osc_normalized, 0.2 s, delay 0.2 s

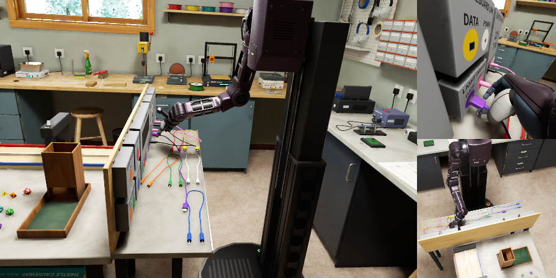R 460 -299 79, 52 -2 -85, -2 -100 1, 12, tips 12 22 104, 13 58 105, 6 37 56, -8 35 50, -18 33 45. Base. Camera 362 1061 611, -10 -92 -38, -100 8 6

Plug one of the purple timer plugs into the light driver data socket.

[-0.005, 0.000, 0.000, 0.000, 0.000, 0.000, 0.63, 0.000, 0.000, 0.000, 0.000, 0.000, 0.000, 0.000, 0.000, 0.000, 0.000, 0.000, 0.009, 0.000, 0.000, 0.000, 0.000, 0.000, 0.000]
